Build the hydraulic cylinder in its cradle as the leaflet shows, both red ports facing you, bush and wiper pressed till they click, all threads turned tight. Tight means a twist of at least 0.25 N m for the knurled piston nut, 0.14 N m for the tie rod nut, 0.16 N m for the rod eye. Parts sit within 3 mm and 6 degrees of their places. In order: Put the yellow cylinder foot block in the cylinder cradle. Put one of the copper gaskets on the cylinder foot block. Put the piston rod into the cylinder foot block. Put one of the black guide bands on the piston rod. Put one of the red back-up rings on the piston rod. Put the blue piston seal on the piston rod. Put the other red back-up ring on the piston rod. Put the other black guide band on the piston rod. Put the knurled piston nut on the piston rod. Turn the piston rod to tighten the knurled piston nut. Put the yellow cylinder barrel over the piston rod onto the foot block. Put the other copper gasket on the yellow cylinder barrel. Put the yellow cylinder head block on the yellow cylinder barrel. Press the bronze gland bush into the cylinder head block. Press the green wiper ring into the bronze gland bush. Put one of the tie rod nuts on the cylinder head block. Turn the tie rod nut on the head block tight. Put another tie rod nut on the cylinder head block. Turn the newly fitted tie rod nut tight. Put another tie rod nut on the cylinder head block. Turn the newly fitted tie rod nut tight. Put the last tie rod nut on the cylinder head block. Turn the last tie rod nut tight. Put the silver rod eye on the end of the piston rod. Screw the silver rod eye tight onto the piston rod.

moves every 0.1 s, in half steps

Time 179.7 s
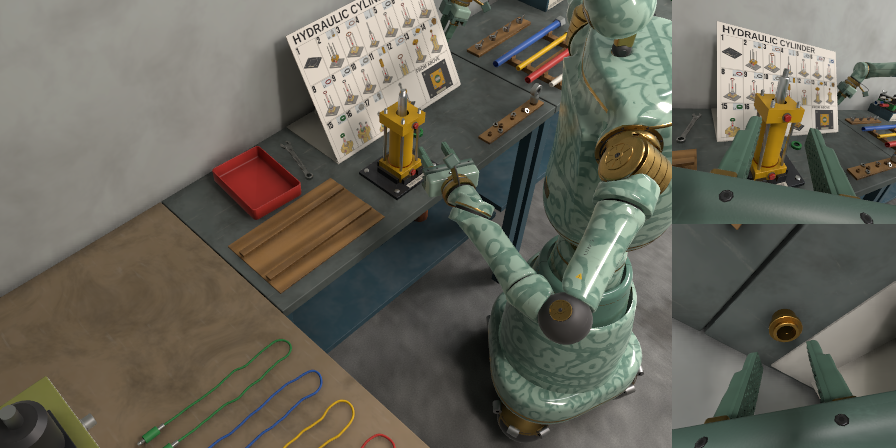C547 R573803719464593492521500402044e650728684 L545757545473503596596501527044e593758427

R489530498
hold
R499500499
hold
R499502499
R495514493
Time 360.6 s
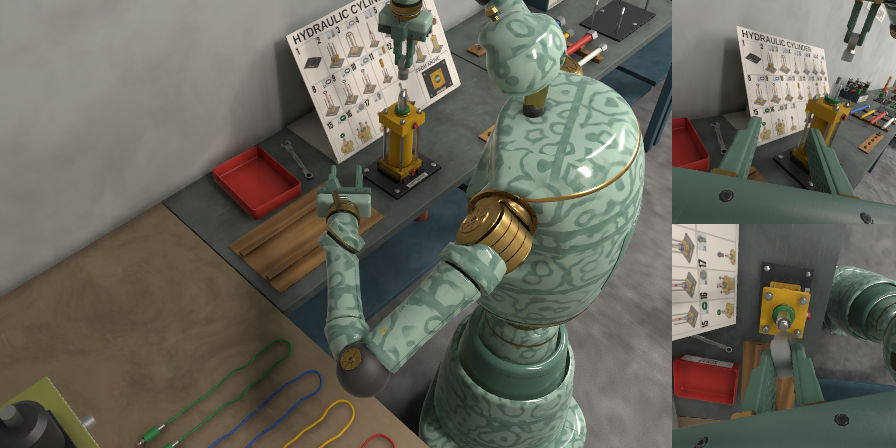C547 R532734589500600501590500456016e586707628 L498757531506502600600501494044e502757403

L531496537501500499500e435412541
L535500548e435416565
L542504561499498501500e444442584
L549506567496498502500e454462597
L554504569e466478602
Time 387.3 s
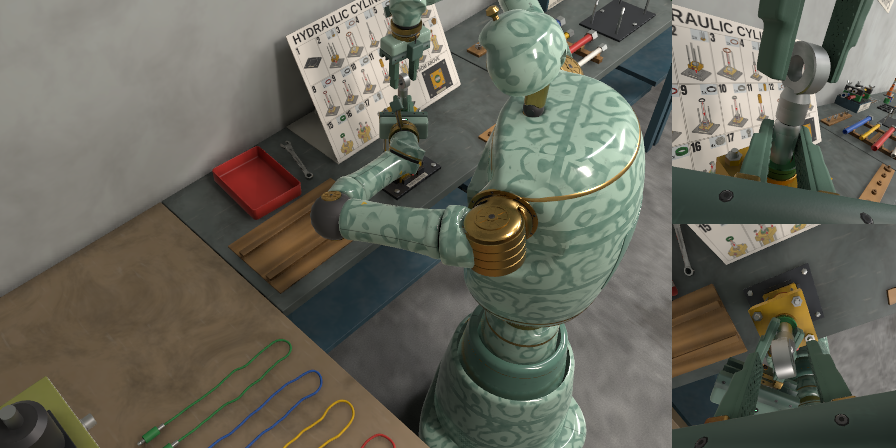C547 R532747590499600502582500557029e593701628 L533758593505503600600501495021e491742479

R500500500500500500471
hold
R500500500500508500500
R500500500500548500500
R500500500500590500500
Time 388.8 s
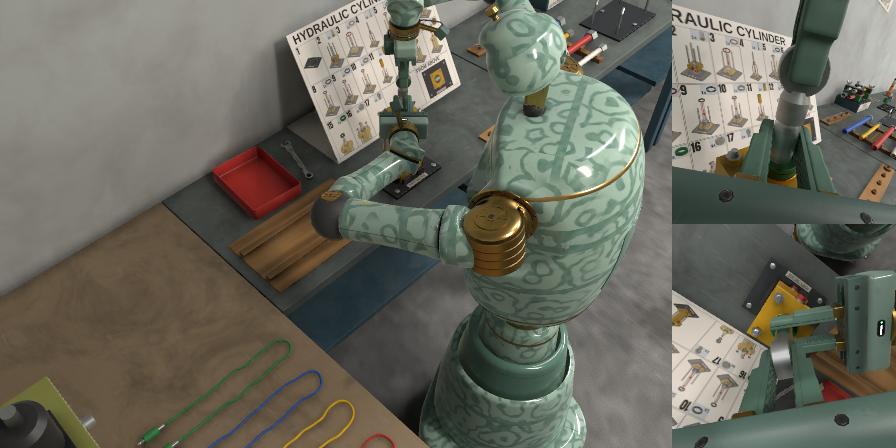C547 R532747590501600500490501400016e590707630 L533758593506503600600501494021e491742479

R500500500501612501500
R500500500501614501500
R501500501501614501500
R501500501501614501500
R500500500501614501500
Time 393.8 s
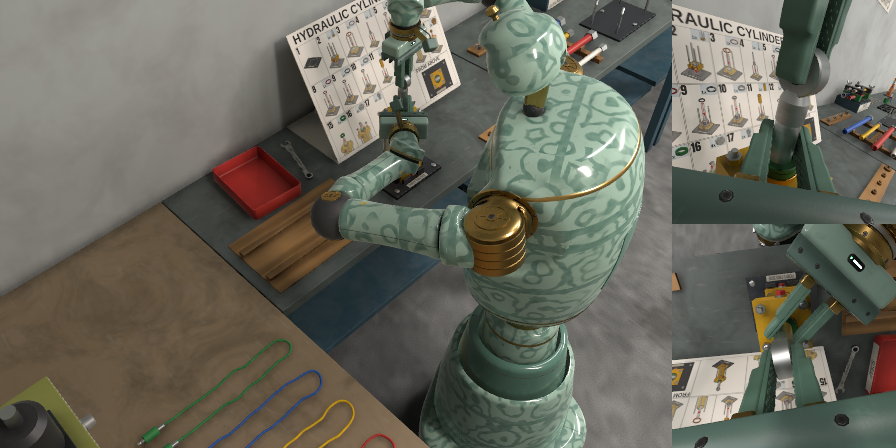C547 R532747590500600500427500431016e589710630 L533758593506503600600501494021e491742479

R500500500501614501500
R500500500501614501500
R501500501501612501500
R501500501501612501500
R500500500501614501500
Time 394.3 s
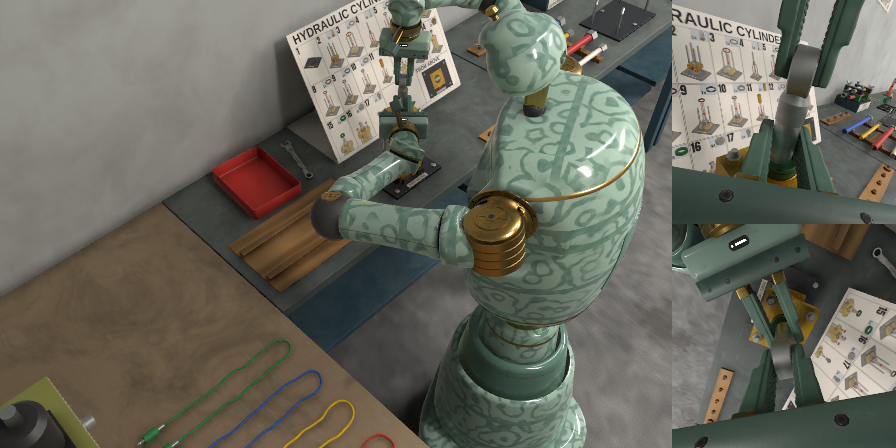C547 R532747590499600500405499531016e588715630 L533758593506503600600501494021e491742479

R500500500500608500500
R500500500500568500500
R500500500501526501500
hold
hold
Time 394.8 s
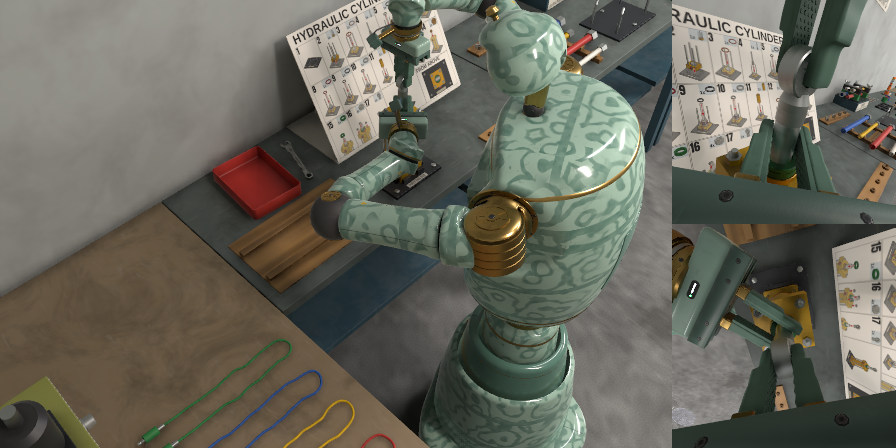C547 R532747589499600500432499573016e587717630 L533758593507503600600501493022e491742479

R500500503500502500534 L499498501501496499522
hold
R500500500 L501500501500498500500
R501500499501502501500
R501494499 L501498496
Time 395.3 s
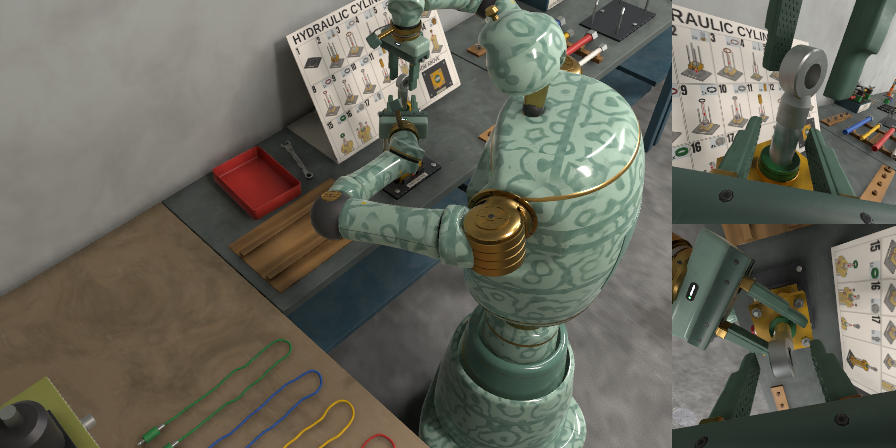C547 R532747590499600501432499574050e587717630 L532758594505502600600501495044e491742479

R501474499 L501498479
R503452497 L498498458e485496469
R501426496 L497498432e477496449
R501410496e499432486 L496496412e473498432
R503420497e505434486 L496494407e476498423
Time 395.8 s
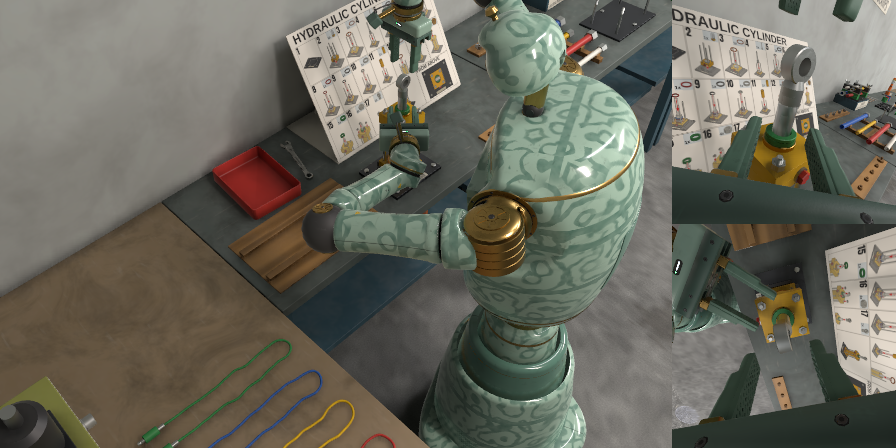C547 R532732590499600501433499574050e586707628 L532758580505503600600501495044e486741468

R503444497e505454488 L496496412e481500423
R501472501 L497496432e488500437
R501492501 L498498455e494500456
L499498477e496500478
Le498500493
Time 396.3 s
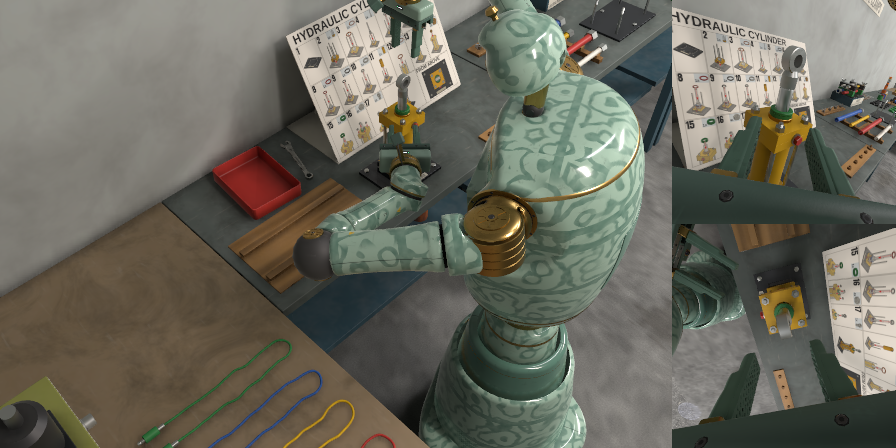C547 R532725590499600501433499574050e587700627 L531758564505502600600501495044e483741454

L501500499
hold
hold
hold
hold
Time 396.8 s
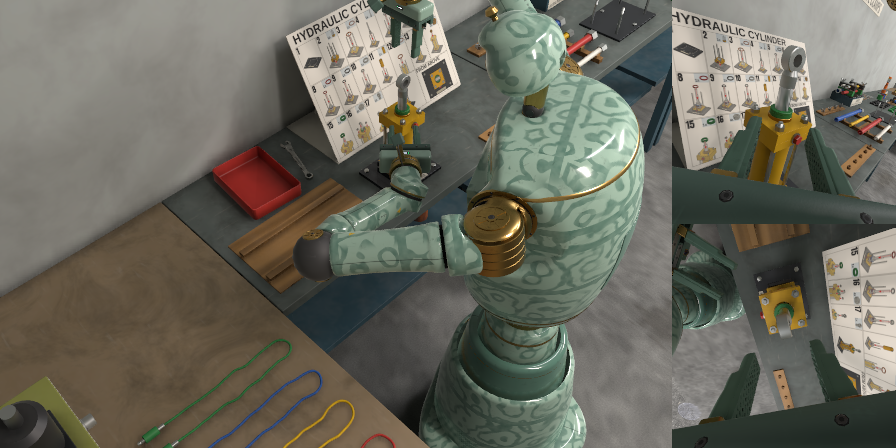C547 R532725590499600501433498574050e587700627 L531758563505502600600501495044e483741454

hold
hold
hold
hold
hold
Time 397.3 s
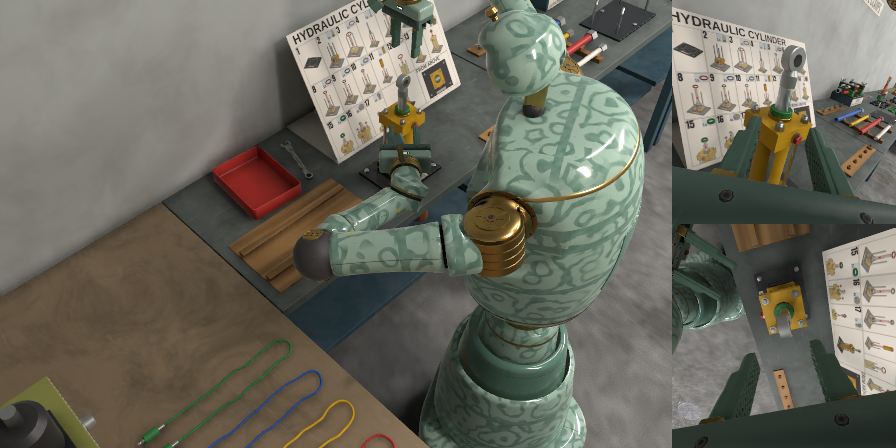C547 R532725590499600501433498574050e587700627 L531758563505502600600501495044e483741454

done
